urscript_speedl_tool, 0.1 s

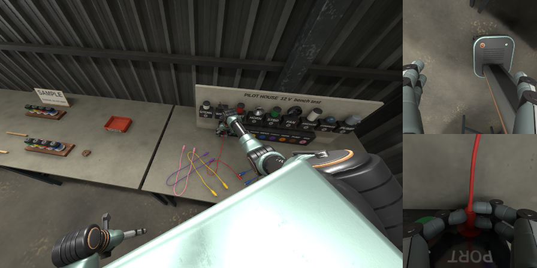R 158 764 556, 1 99 14, -100 0 9, 6, tips 0 -12 129, 12 10 131, -12 12 131. L -302 667 -21, 1 100 0, 93 -1 36, 126, tips 0 75 145, 12 -74 147, -12 -74 147. Base. Head -26 53. Camera 798, 0 80 60, 100 0 0

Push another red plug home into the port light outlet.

speedl(in_tool([0.000, 0.000, 0.000, 0.00, 0.00, 0.00]), a=5) # right
rq_move(209) # right
set_thumb([0.000, -0.072, 0.030]) # right
set_index([0.000, 0.063, 0.019]) # right
set_middle([0.000, 0.062, 0.018]) # right
speedl(in_tool([0.000, 0.000, 0.000, 0.00, 0.00, 0.00]), a=5) # left
rq_move(0) # left
set_thumb([0.000, 0.000, 0.000]) # left
set_index([0.000, 0.000, 0.000]) # left
set_middle([0.000, 0.000, 0.000]) # left
set_base([0.000, 0.000, 0.00])
set_head([0.00, 0.00])
